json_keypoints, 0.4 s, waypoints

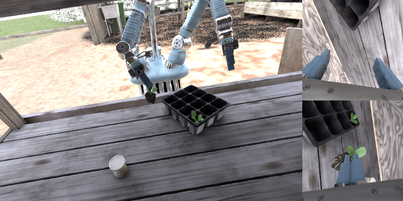R 595 -107 591, 66 44 -60, 65 5 75, 4. L 565 308 614, 70 -5 -72, -61 49 -62, 94. Camera 1190 -121 931, -81 2 -59, 11 99 -12
{"right": {"points": [515.1, -160.3, 663.4, 586.7, -107.9, 581.7, 602.7, -106.7, 600.1]}, "left": {"points": [481.5, 313.3, 699.5, 530.3, 335.3, 577.9, 599.8, 279.7, 649.2]}}

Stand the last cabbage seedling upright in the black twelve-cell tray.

{"right": {"points": [565.5, -105.8, 661.0, 606.1, -26.8, 579.4, 620.2, -18.4, 598.4]}, "left": {"points": [481.6, 313.4, 699.5, 530.4, 335.4, 577.9, 599.9, 279.8, 649.1]}}
